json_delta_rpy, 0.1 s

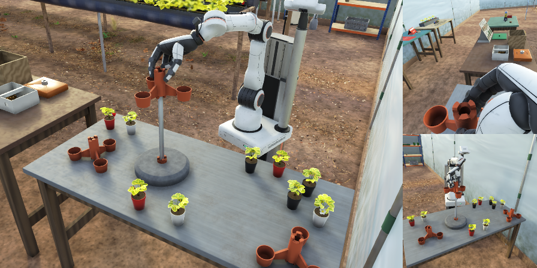R 663 -8 456, 62 19 -76, 30 -95 0, 35, tips 22 38 176, 34 95 178, 9 95 178, -15 61 79, -31 60 72. Base. Camera 1424 971 967, -61 -59 -53, -72 70 4

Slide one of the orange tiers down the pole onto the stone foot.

{"arm": {"position": {"x": -0.3, "y": -1.1, "z": -21.0}, "grip": 0.15}}
